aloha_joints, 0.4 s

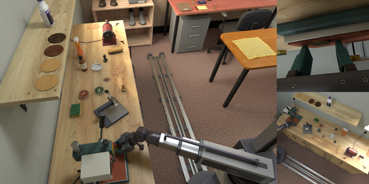R joints 27 78 80 26 -49 -36, 681 -257 53, 74 -1 -68, 1 100 0, 48. Torso joints 567. Base. Camera 615 199 1077, -8 -64 -76, -99 15 -2
[0.475, 0.078, 0.080, 0.453, -0.853, -0.637, 0.51, 0.567, 0.000, 0.000, 0.000]

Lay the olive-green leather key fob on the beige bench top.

[0.475, 0.078, 0.080, 0.453, -0.853, -0.637, 0.47, 0.567, 0.000, 0.000, 0.000]
